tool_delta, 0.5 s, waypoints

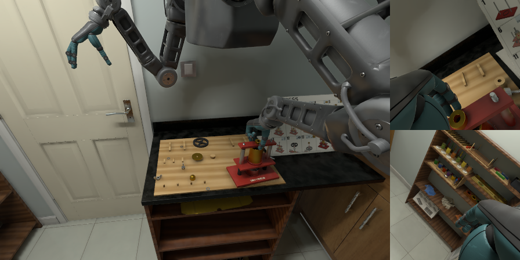R -385 124 695, 0 100 0, -94 0 -35, 96, tips 15 -12 123, 21 106 124, 4 106 125, -13 107 122. L 240 423 596, -1 100 0, 25 0 -97, 39, tips 15 -20 124, 24 -74 125, 7 -74 125, -10 -40 66. Base. Camera 1465, -1 51 86, 100 2 0

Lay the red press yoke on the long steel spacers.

R500500500 L469496498500500500501t500499500m500501500r500500500
